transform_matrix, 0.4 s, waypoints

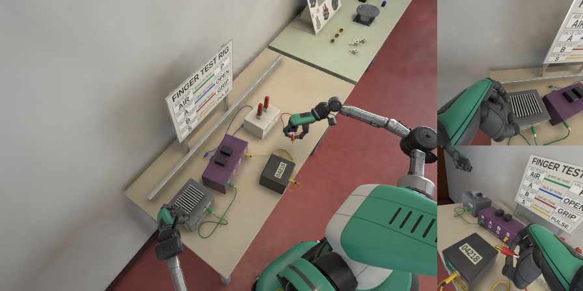R 541 -171 205, -13 38 -91, 68 70 19, 3, tips 18 34 106, 18 57 108, 6 46 62, -10 43 56, -22 42 51. L 508 390 250, 18 -61 -77, -90 -43 13, 12, tips 17 -28 106, 17 -66 108, 7 -44 74, -10 -40 66, -21 -39 60. Base. Camera 149 411 1185, 47 -26 -85, -55 -84 -5
right matrix: -0.717 0.684 -0.135 0.541 0.599 0.704 0.381 -0.171 0.355 0.193 -0.915 0.205; gripper: 0.003; thumb: 0.018 0.034 0.106; index: 0.018 0.057 0.108; middle: 0.006 0.046 0.062; ring: -0.010 0.043 0.056; little: -0.022 0.042 0.051
left matrix: 0.406 -0.895 0.183 0.508 -0.668 -0.428 -0.609 0.390 0.624 0.126 -0.771 0.250; gripper: 0.012; thumb: 0.017 -0.028 0.106; index: 0.017 -0.066 0.108; middle: 0.007 -0.044 0.074; ring: -0.010 -0.040 0.066; little: -0.021 -0.039 0.060
base: 0.000 0.000 0.000

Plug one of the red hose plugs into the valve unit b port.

right matrix: -0.549 0.836 0.004 0.546 0.613 0.399 0.681 -0.125 0.568 0.376 -0.732 0.220; gripper: 0.000; thumb: 0.019 0.044 0.101; index: 0.020 0.047 0.102; middle: 0.006 0.045 0.063; little: -0.021 0.041 0.052
left matrix: 0.405 -0.898 0.173 0.508 -0.669 -0.420 -0.613 0.390 0.623 0.132 -0.771 0.249; gripper: 0.011; ring: -0.010 -0.041 0.065; little: -0.021 -0.039 0.059
base: 0.000 0.000 -0.001
